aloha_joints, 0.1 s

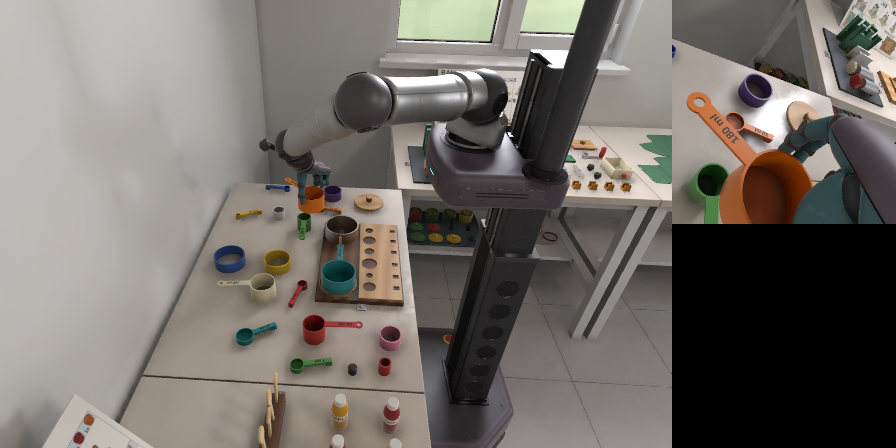R joints -40 80 -56 100 38 47 93, 455 -121 160, 1 0 -100, -46 -89 0, 71, tips 15 5 124, 24 91 125, 6 91 125, -10 42 56, -22 42 51. Torso joints 890. Base. Camera 348 966 845, 2 -81 -59, -100 -4 2
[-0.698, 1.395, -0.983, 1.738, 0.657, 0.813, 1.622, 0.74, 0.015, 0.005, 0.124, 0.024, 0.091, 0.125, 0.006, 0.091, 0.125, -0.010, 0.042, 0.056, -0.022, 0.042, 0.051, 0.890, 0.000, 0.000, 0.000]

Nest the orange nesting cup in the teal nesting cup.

[-0.824, 1.381, -0.988, 1.735, 0.695, 1.065, 1.909, 0.59, 0.015, 0.023, 0.123, 0.023, 0.084, 0.126, 0.006, 0.080, 0.124, -0.010, 0.042, 0.056, -0.022, 0.042, 0.051, 0.890, 0.000, 0.000, 0.000]
